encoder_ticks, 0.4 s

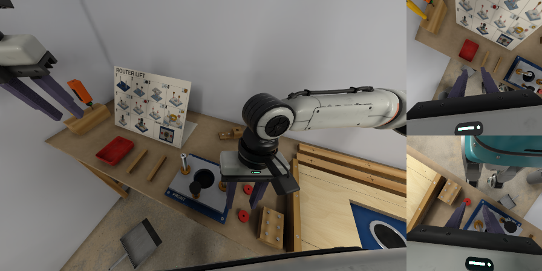R joints 90 40 -89 132 103 -90 -82, 256 -122 124, -21 2 -98, 11 99 0, 52. L joints 128 59 -104 104 104 -96 48, 462 311 300, 20 2 -98, 9 -100 0, 40. Torso joints 386. Base. Head -6 47. Camera 149 -8 515, 68 -7 -73, -10 -99 0
3071,2508,1039,3548,3221,1029,1111,52,3500,2722,869,3228,3230,954,2599,40,386,0,0,2048,1981,2581

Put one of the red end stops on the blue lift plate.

3052,2482,1015,3548,3193,987,857,52,3502,2720,871,3223,3232,950,2597,40,383,0,0,2048,1981,2581
